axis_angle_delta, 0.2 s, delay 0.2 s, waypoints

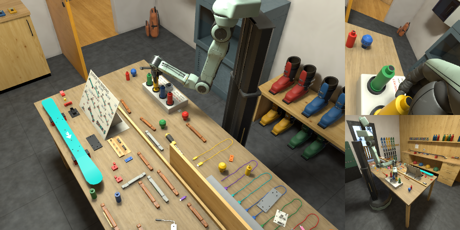R 416 -327 988, 0 1 -100, -25 -97 -1, 30, tips 20 31 149, 31 81 150, 8 80 150, -13 52 68. Base. Camera 622 1339 2298, -14 -69 -71, -98 19 0

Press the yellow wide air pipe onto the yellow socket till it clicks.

position: 0.0 -0.2 -0.8; rotation: -0.71 -0.04 -0.70 0.8; gripper: 1.6; thumb: 0.1 1.2 -0.3; index: -0.1 -0.7 -0.1; middle: 0.0 -0.5 -0.2; ring: 0.0 -0.1 0.0
base: 0.0 0.0 0.0
